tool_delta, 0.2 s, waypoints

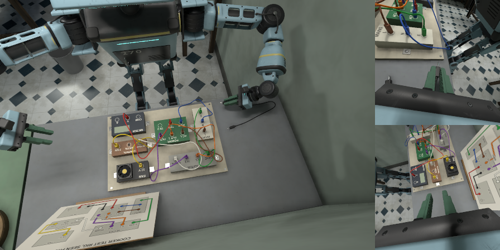R -471 636 235, 57 82 9, 16 0 -99, 25. L 201 871 512, -78 62 7, 8 -1 100, 11. Base. Camera 932, 0 91 40, 100 0 0

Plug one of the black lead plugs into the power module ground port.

R500500500 L530496493495490505489 B500500500
